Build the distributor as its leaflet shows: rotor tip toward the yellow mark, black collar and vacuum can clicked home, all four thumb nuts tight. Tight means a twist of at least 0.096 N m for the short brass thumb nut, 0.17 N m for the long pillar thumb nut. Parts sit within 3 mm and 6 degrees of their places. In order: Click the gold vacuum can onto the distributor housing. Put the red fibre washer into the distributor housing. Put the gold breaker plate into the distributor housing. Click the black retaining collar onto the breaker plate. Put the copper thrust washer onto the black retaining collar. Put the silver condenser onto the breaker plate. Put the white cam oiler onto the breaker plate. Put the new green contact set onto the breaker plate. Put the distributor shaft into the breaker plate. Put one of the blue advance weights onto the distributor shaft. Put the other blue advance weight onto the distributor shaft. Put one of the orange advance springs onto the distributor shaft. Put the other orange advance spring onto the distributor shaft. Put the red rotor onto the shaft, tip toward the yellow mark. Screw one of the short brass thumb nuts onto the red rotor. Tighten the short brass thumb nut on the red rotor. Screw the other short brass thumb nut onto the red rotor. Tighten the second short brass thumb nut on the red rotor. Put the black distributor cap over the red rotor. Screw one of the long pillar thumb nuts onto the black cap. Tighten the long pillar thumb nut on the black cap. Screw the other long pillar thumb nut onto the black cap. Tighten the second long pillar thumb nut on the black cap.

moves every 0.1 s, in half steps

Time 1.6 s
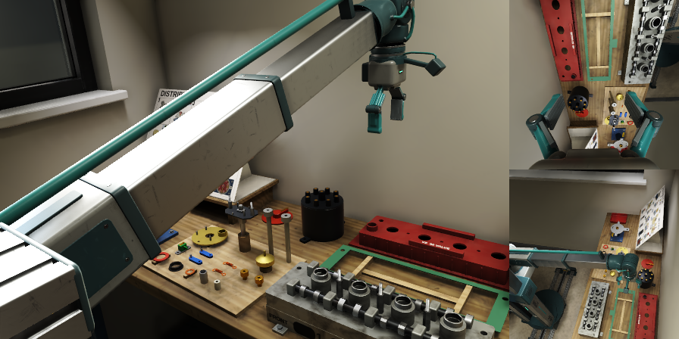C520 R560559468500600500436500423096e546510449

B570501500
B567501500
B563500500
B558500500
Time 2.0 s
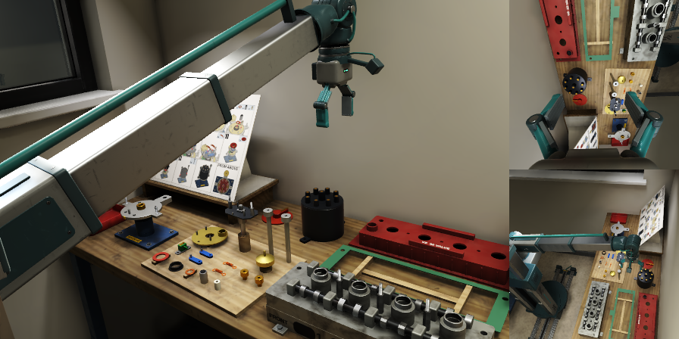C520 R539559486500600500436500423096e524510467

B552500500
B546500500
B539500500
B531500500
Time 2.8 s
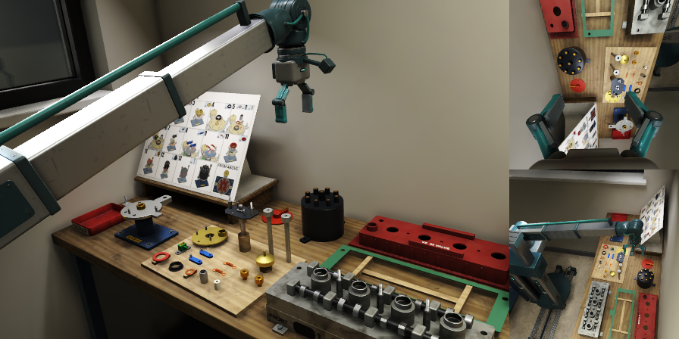C520 R520559501500600500436500423096e503510484

R500500497500502500500 B500500500
R495504494500508500500
R486510491500518500495
R476530476500538500500
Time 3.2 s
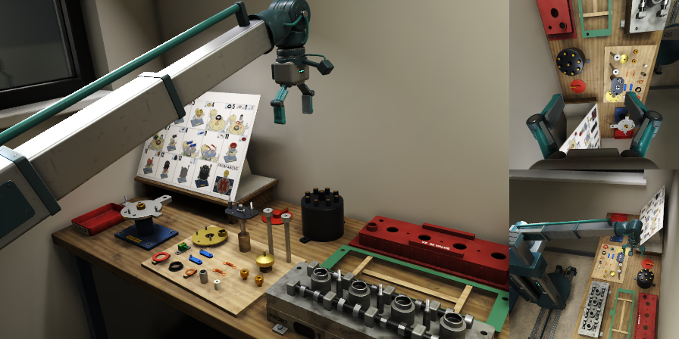C520 R520560500500600500432500427093e503510483

R465554464500558500483
R451582450500578500500
R441602442500592500480
R436616436500600500500
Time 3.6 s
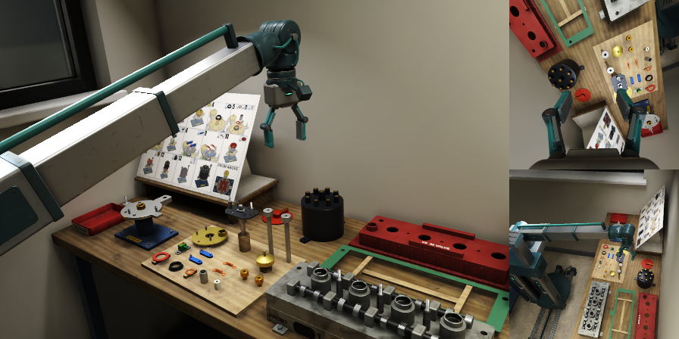C520 R512572492500600500408500460068e496520477

R435622435500604500485
R435624435500604500500
R435626435500604500500
R436626436500602500500
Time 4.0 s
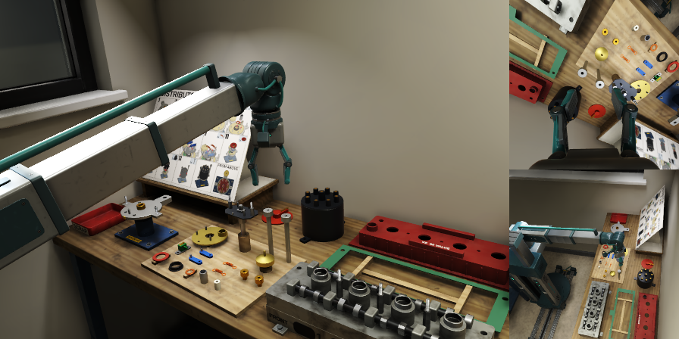C520 R502592482500600500401500514059e486537466

R439624439500598500500
R444616445500588500500
R453602453500576500500
R467578465500556500500
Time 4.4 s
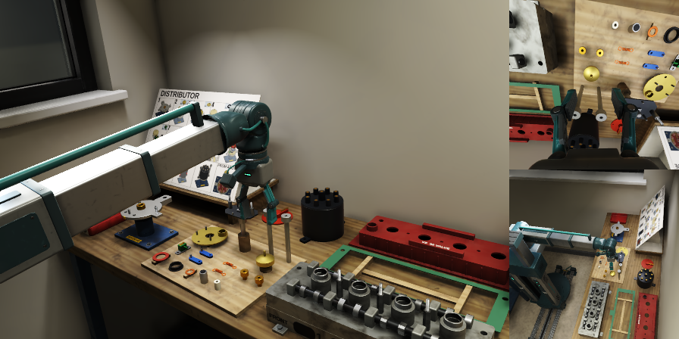C520 R494610474500600500418500558059e477554457

R477554477500536500500
R489530488500520500500
hold
hold
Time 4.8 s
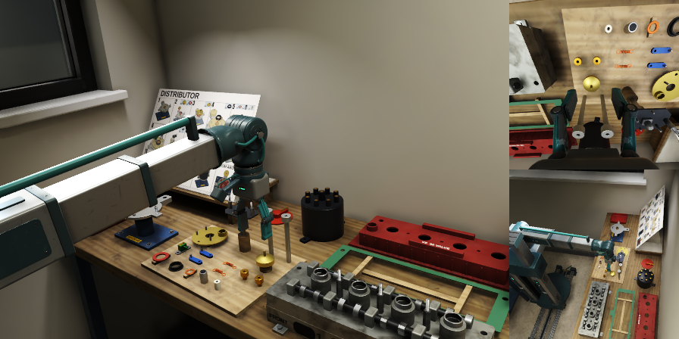C520 R492615472500600500426500567059e474560454

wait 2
R507510502
R515524505
R519546507
R519568507
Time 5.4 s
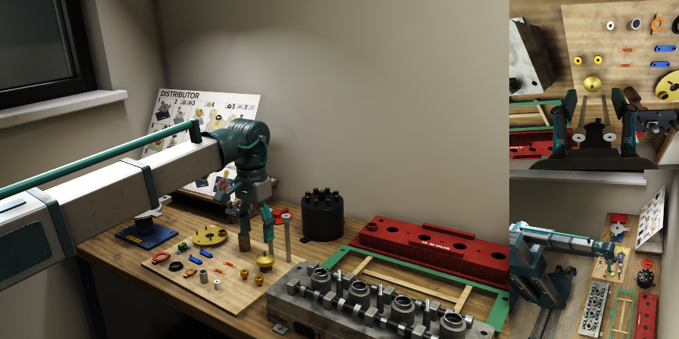C520 R493618472500600500426500567059e475562455

R514582504
R507586502
R503574500
R500556500
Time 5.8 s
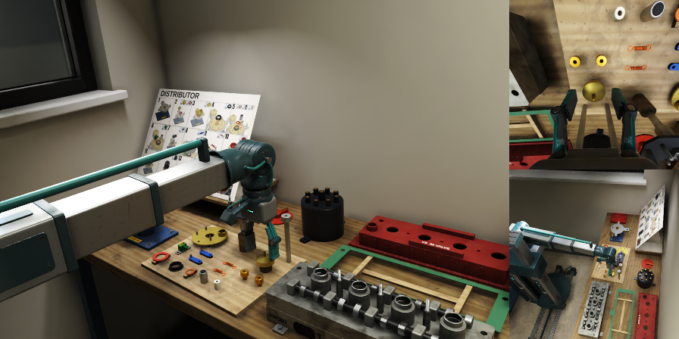C520 R495630473500600500426500567059e477573455

R499534498
hold
R500506500
hold
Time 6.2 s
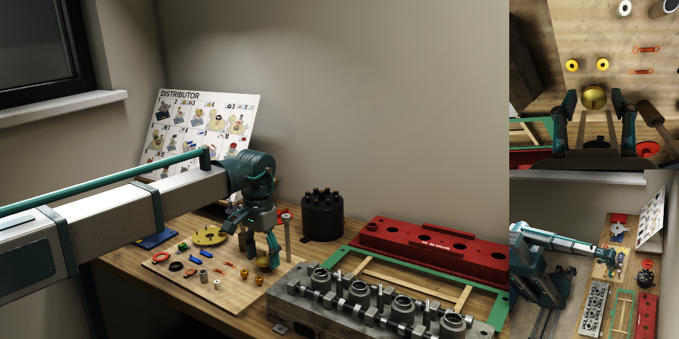C520 R495635473500600500426500567059e477577455

R500500500500500500476
R500500500
hold
hold
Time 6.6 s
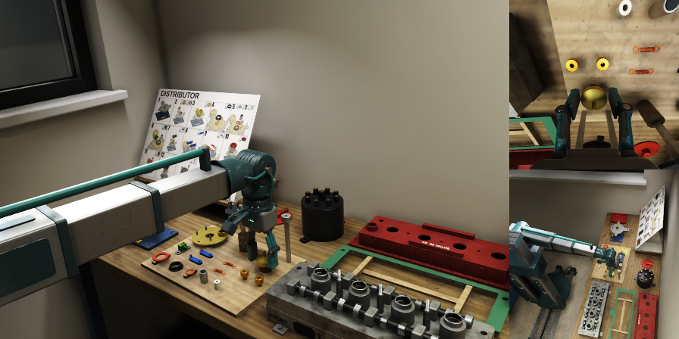C520 R495635473500600500426500567044e477577455

hold
hold
hold
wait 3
R500496500
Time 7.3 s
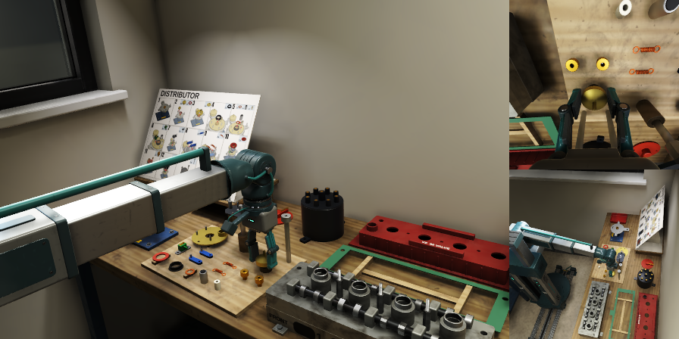C520 R495635473500600500426500567043e477577455

R500488500
R500474500
R500454500
R498420501
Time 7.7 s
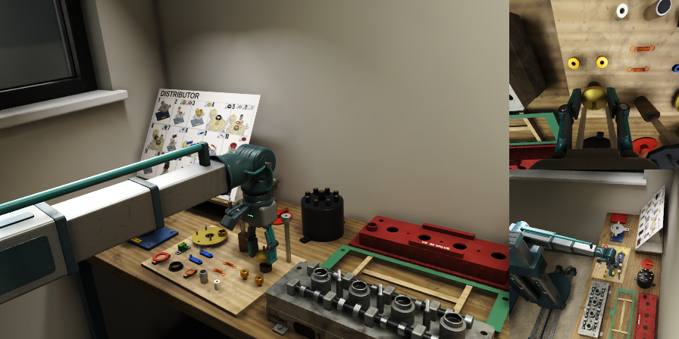C520 R495630473500600500426500567043e477574455

R494386505
R479370521
R460370543
R436390567500498500500
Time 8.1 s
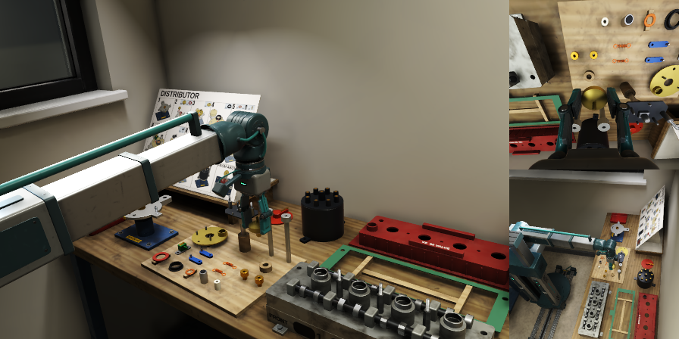C520 R491611476500600500426500567043e475559458

R419414587
R406440599
R400460607501498502500
R395478611
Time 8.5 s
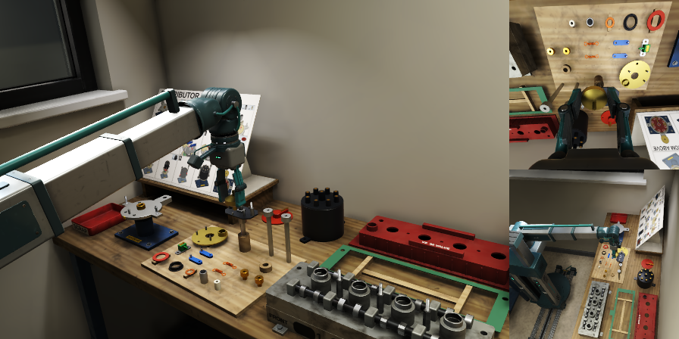C520 R477601492500600500425500566043e463549470

R394490612501498502500
R392500613
R392506613500498500500
R392512613
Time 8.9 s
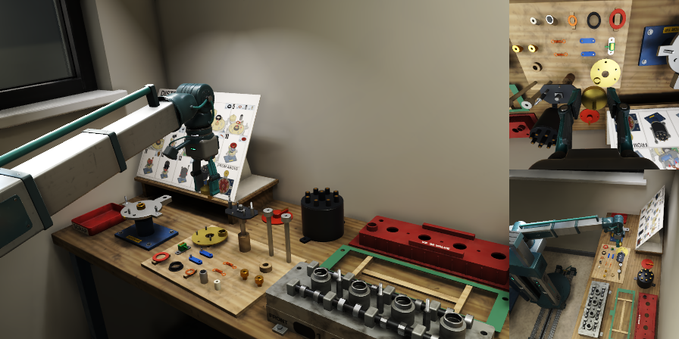C520 R461601509500600500425500566043e449548486

R392518613500498500500
R394522612
R394526612501498502500
R394530612501498502500
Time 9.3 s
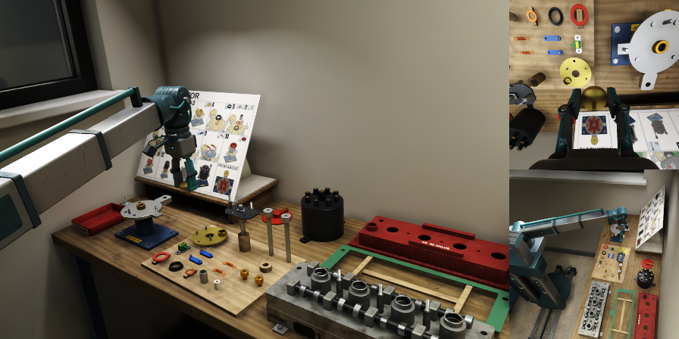C520 R444605527500600500424500565043e435550502

R395534611
R398538605500498500500
R406538599500498500500
R424536580
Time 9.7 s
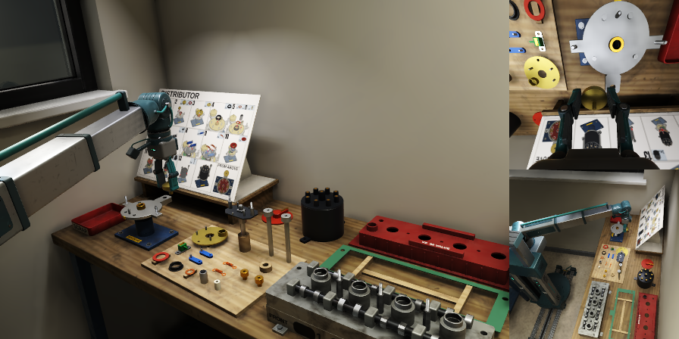C520 R428610543500600500423501564043e422555518

R445530556
R468520533
hold
hold
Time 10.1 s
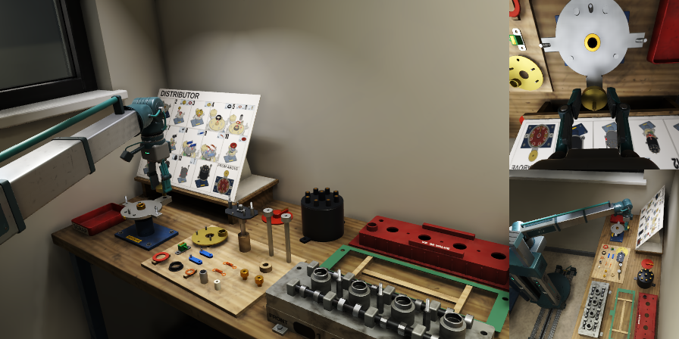C520 R423614549500600500423500564043e416559525

hold
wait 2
R500502500
R500506500
R500508500
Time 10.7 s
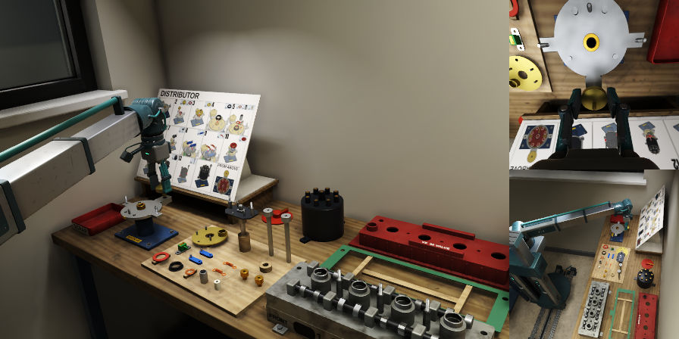C520 R423614549500600500423500564043e416559525

R500510500
R500510500
R500512500
hold
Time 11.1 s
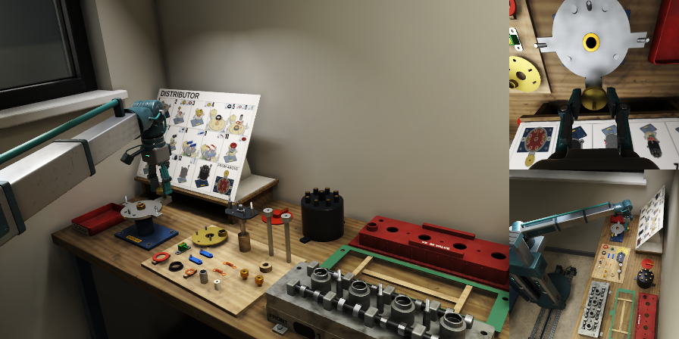C520 R423616549500600500423500564043e416560525

R500506500
hold
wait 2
R500508500
R500516500
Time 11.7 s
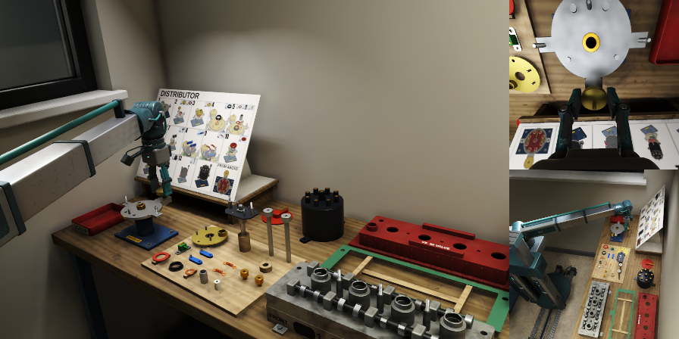C520 R423617549500600500423500564043e416561525

R500524500
R500526500
R500526500
R500532500
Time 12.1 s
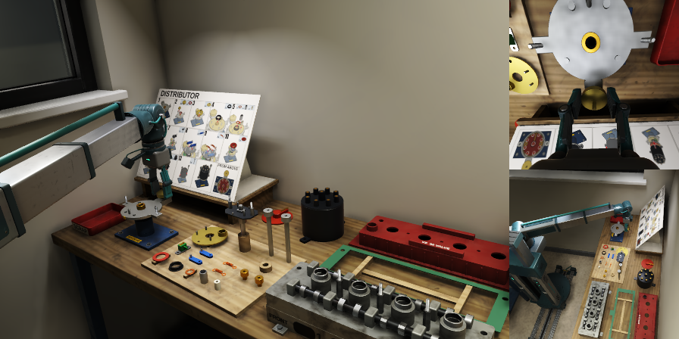C520 R423618549500600501423500564043e416563525

hold
hold
R500530500
hold
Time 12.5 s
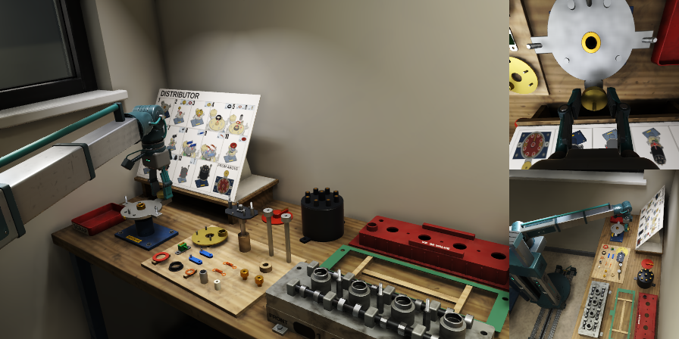C520 R423619549501600501423500564043e416564525

hold
hold
R500520500
R500512500
R500504500
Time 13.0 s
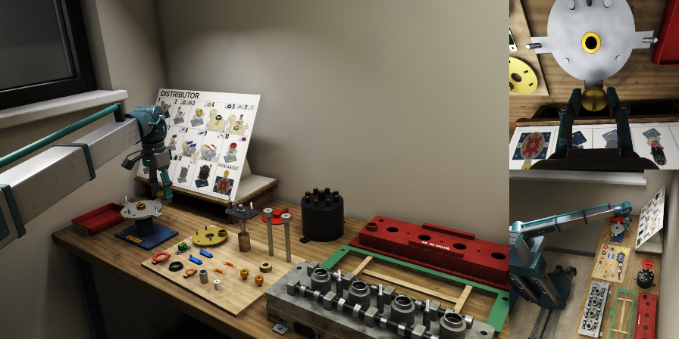C520 R423619549501600501423500564043e416564525

R500496500
hold
R500494500
hold
hold
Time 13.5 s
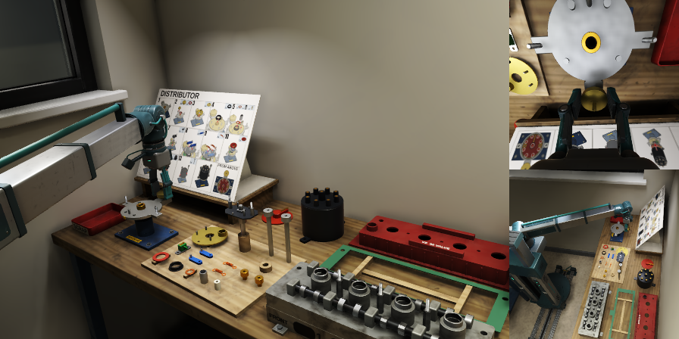C520 R423619549500600500423500564043e416563525

R500496500500500500510
R500496500500500500508
hold
hold
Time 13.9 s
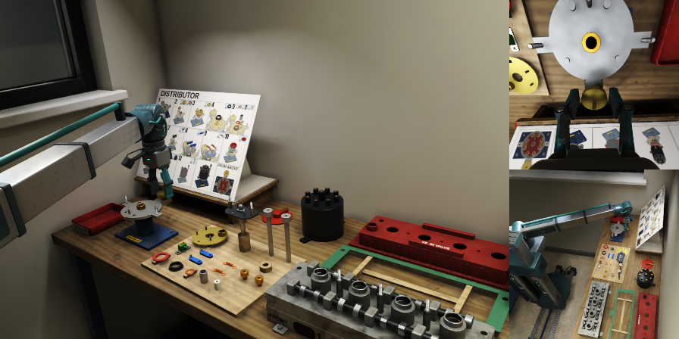C520 R423618549500600500423500564051e416563525

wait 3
R500500500
hold
hold
R500488500
R500474497
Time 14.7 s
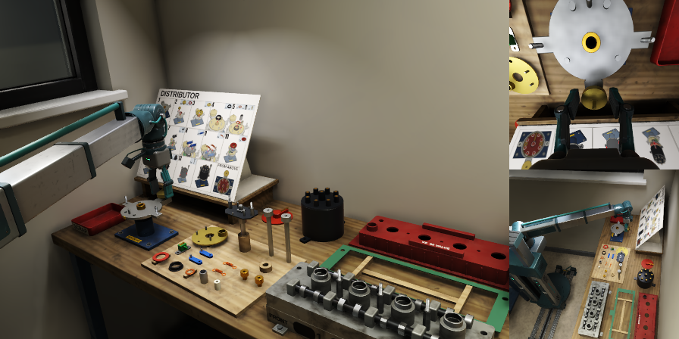C520 R423618549500600500423500564051e416563525

R501452477
R506440449500500500503
R510448411500502500500
R513464379500502500504
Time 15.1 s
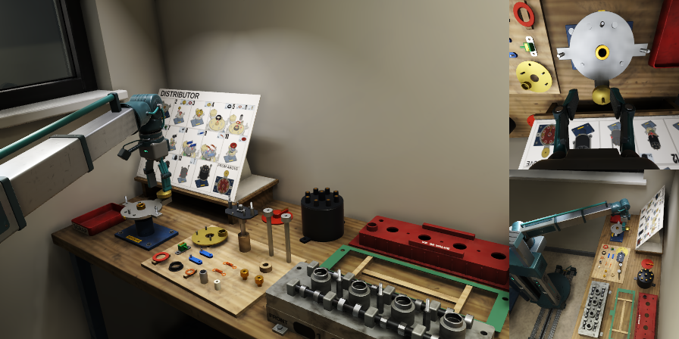C520 R424609541500600500423500564055e416556519

R516490358500504500500
R518508351
R517526349500504500500
R517540352
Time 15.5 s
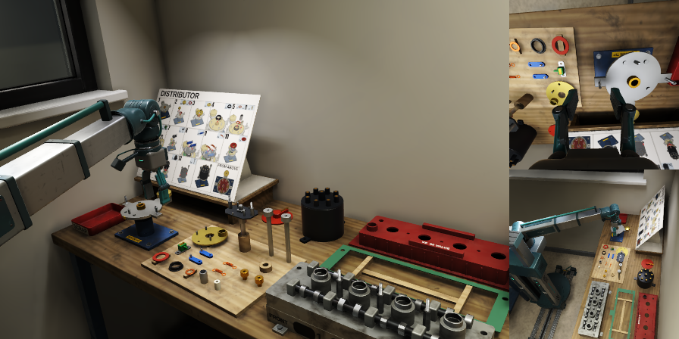C520 R427611518500600501425500566055e418556497

R516560361
R515576372500504500500
R513592393
R509598420
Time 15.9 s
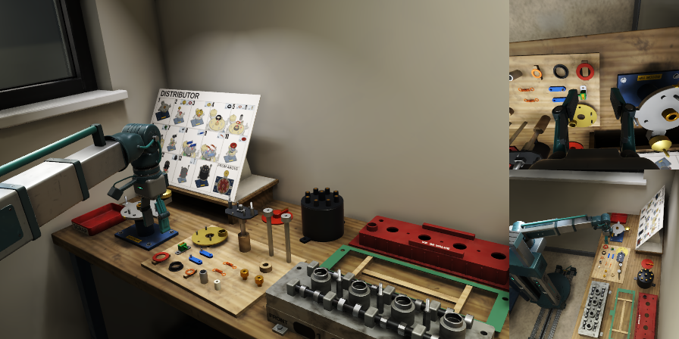C520 R429623498500600501426499567055e419565477

R506586449
R503566473
R502540490
hold
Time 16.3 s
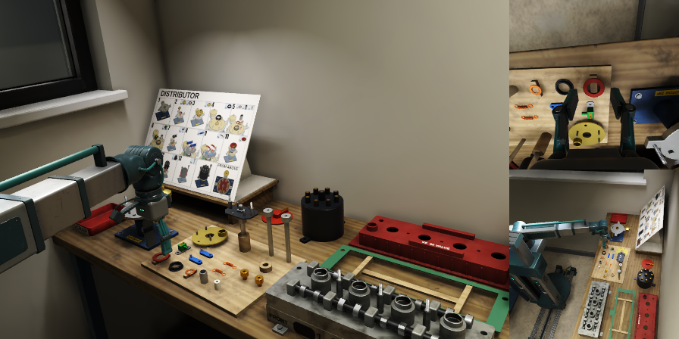C520 R430633494500600501426499567055e419575470

hold
R500502500
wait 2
R500508500
R499518498
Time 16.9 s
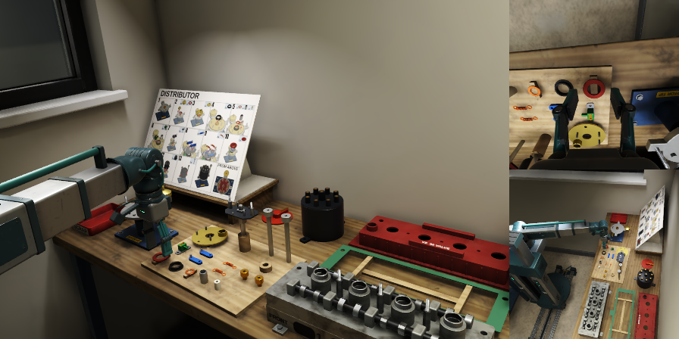C520 R430634494500600501426500567055e419576470

R500526500
R500528500
R500520500
R500512500
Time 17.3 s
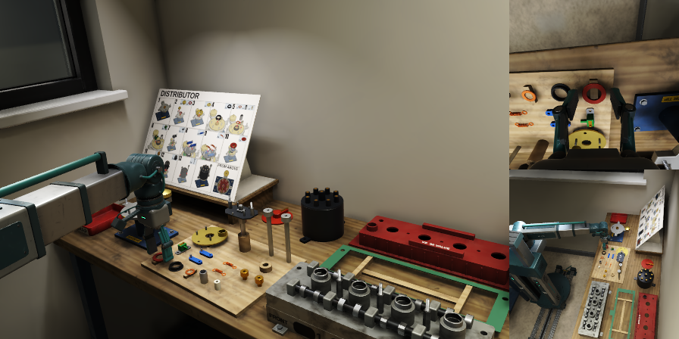C520 R430638494500600501426500567055e419579470

hold
hold
R500500500500500500477
hold
hold
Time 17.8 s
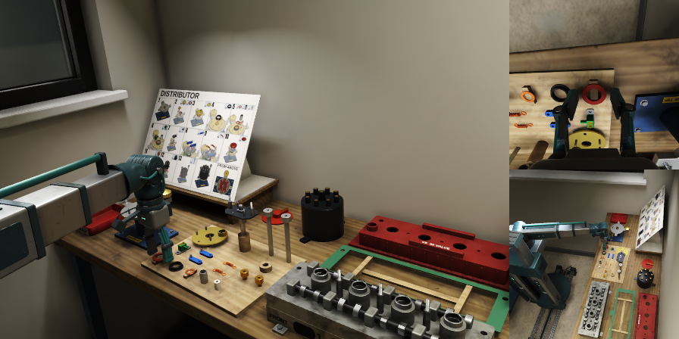C520 R430638494500600501426500567052e419580470

hold
hold
hold
hold
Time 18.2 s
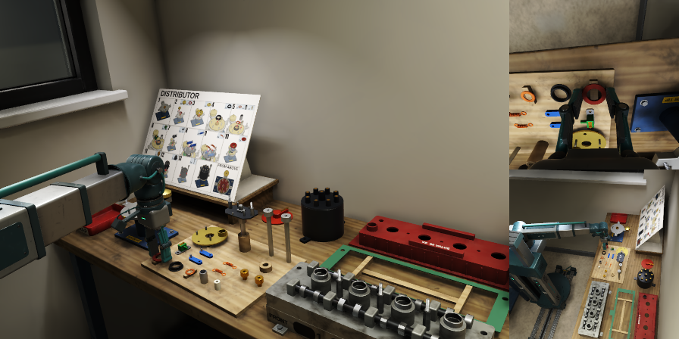C520 R430638493500600501426500567041e419580470

hold
R500488500
R498474501
R495444510
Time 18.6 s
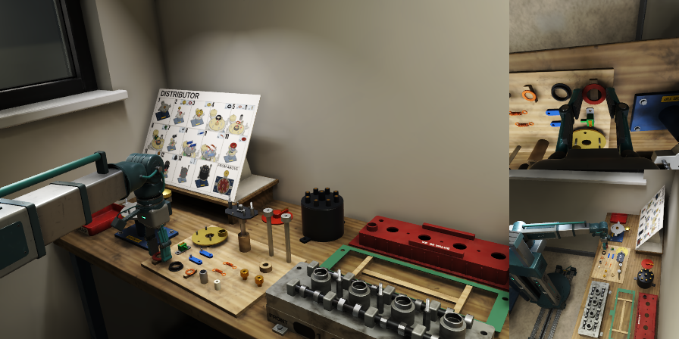C520 R430637494500600501426500567041e419579470

R489420523
R477402547498498501500
R467396572
R454404596500496500500
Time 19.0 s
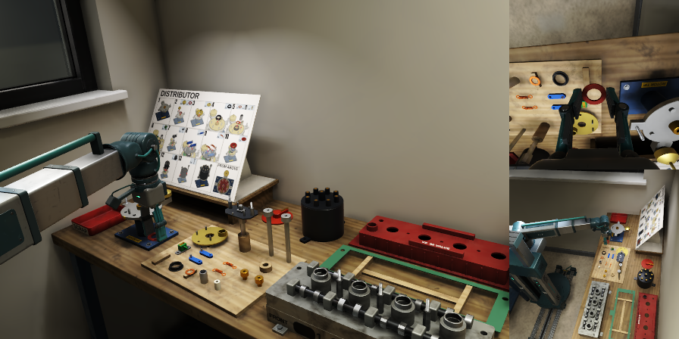C520 R427623499500600500426500567041e417567476

R447420613500496500500
R439440625500496500500
R436462631500496500500
R438486626500496500500
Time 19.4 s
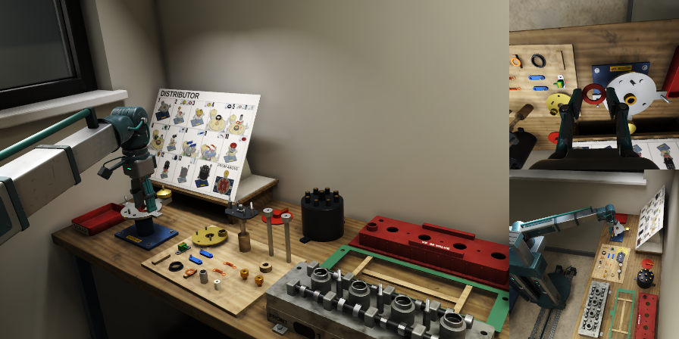C520 R418612517500600500424500565041e410558494

R445508613
R461524582501496502500
R475530551
R489524523
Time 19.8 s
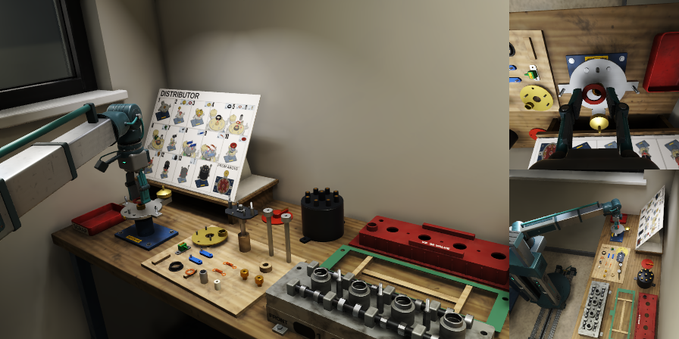C520 R411614532500600500423500564041e405559508

hold
hold
hold
R500500500
hold
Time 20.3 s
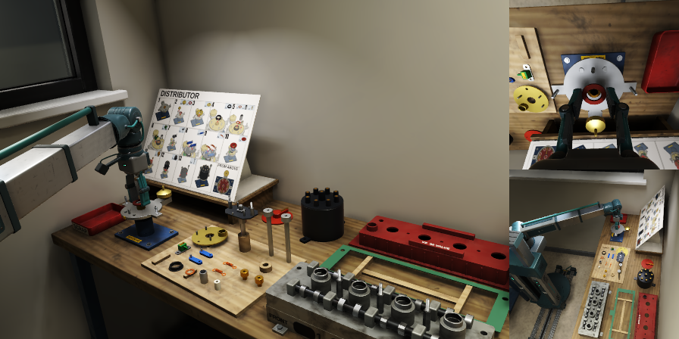C520 R410616533499600500423499563041e405561509

hold
R500502500
R500504500
R500508500
R500510500
R500512500
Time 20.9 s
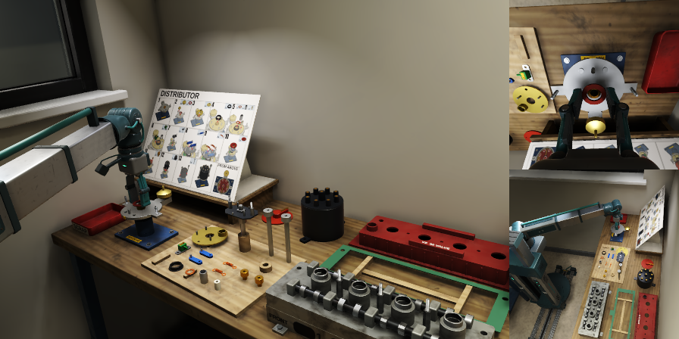C520 R410617533499600500423499564041e404562509

R500512500
hold
hold
R500502500
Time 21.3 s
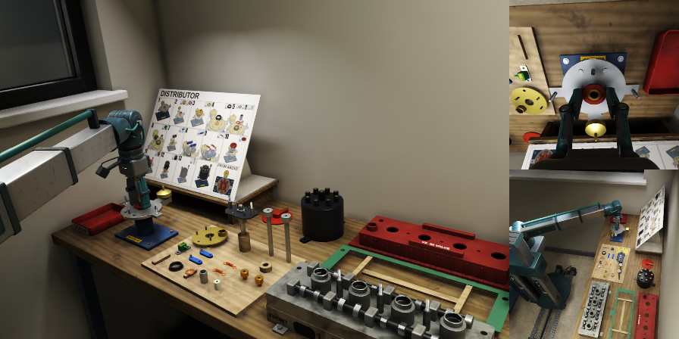C520 R410618533499600500423499564041e404563509

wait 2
R500508500
R500514500
R500514500
hold
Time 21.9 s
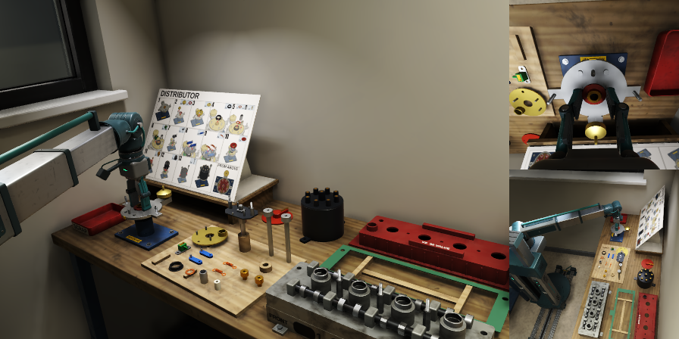C520 R410620533499600500423499564041e404564509

hold
hold
R500502500502500499510
R500502500502500499508
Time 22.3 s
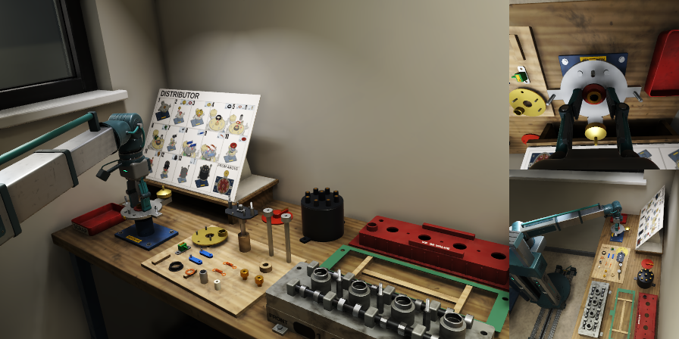C520 R410620533500600501423500563044e404565509

hold
R500500500500500500500
hold
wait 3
R502488499
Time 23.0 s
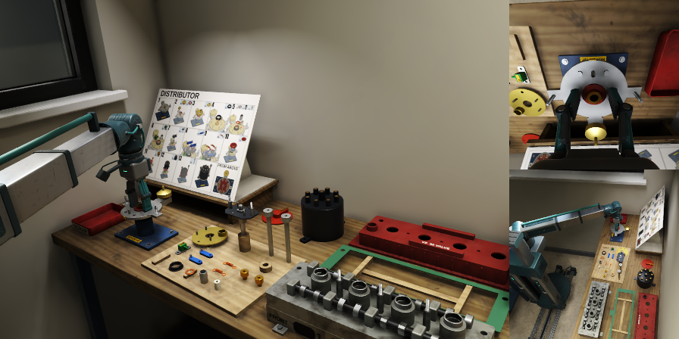C520 R410620533500600501423500563049e404565509

R504474499
R522454494
R543440489500502500496
R579446478
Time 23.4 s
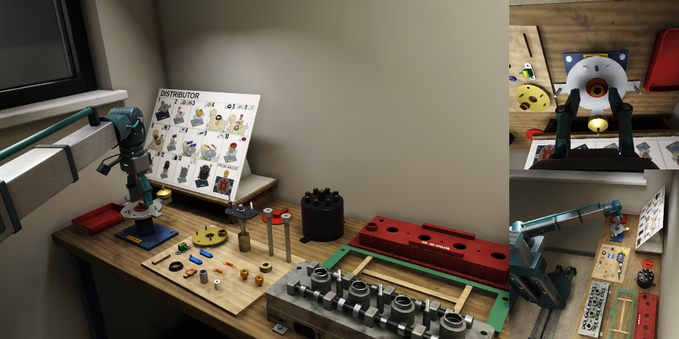C520 R413615533500600501423500564049e406560508

R611464469500502500491
R633492460500502500500
R642516458500504500497
R642536458
